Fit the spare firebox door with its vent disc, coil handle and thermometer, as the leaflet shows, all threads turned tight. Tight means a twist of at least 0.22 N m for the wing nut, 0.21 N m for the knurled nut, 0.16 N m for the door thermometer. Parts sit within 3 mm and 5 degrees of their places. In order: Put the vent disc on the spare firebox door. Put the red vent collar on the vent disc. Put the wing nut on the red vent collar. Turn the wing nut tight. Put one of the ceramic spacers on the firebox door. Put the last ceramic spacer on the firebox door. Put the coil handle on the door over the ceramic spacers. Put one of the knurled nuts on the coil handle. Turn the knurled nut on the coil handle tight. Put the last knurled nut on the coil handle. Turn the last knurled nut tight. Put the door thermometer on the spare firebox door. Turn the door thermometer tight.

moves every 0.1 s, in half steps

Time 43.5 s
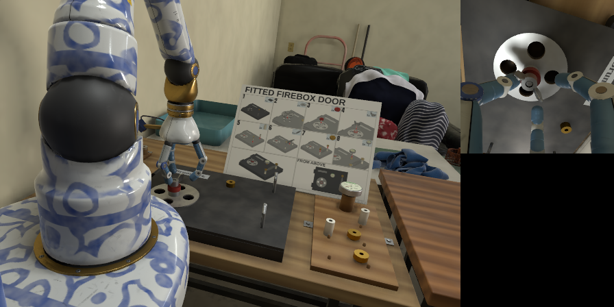C520 R471584434500600500550500587053t500466646i530517647m470517646e454455390

R477500535500488500500t500497501e481512518
R490500541500488500500
R504500539500488500500
R522500533500488500500t500502500
R531500522500488500500t500504499
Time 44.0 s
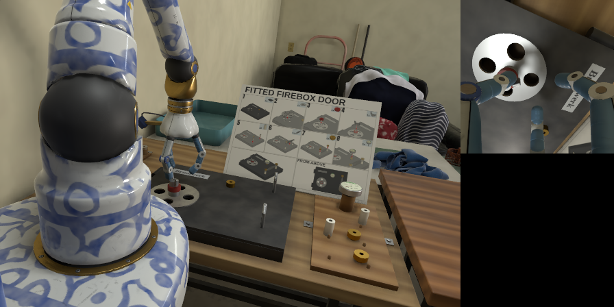C520 R472584443500600499540501592056t500461648i530517647m470517646e452458396

R537500509501488498500t500505499
R536500490501488498500t500505499
R530500475502488501500t500504499
R516500467500488500500t500503499
R503500461500488500500
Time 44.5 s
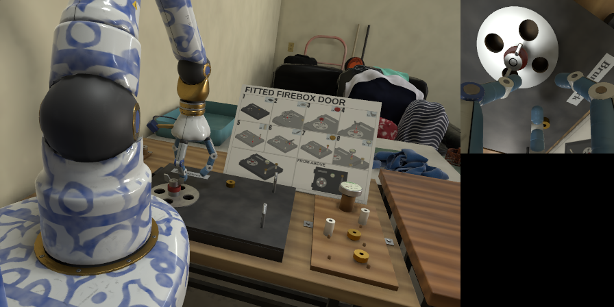C520 R478585439500600500530500595050t500470645i530517647m470517646e457457395

R486500463500488500500t500498501
R474502469500488500500
R468502479500488500500t500495502
R469500491500490500500t500495501
R478500498t500495501
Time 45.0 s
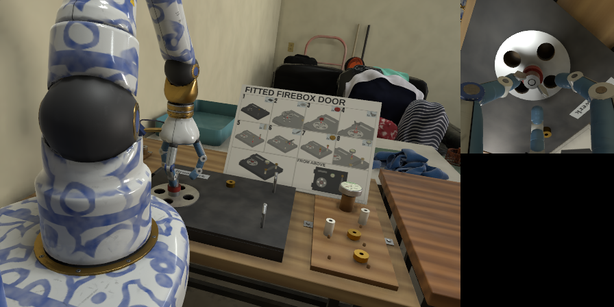C520 R472585433500600500520500598053t500466647i530517647m470517646e456454390

R490500503500498500500
hold
hold
hold
R501500498500522500500
R504500498500546500500t500501500
